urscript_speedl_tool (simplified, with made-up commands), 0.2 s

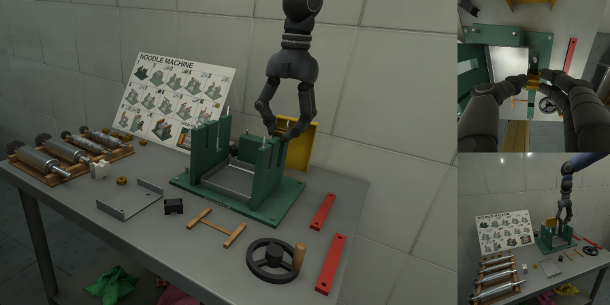R 143 214 618, 1 100 -1, 87 -1 -50, 18, tips 0 -22 176, 15 19 177, -15 19 178. Camera 1193, 4 42 91, 100 -8 0

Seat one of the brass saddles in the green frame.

speedl(in_tool([-0.001, 0.001, 0.032, 0.00, 0.00, 0.00]), a=5)
rq_move(249)
set_thumb([0.000, 0.000, 0.000])
set_index([0.000, 0.000, 0.000])
set_middle([0.000, 0.000, 0.000])
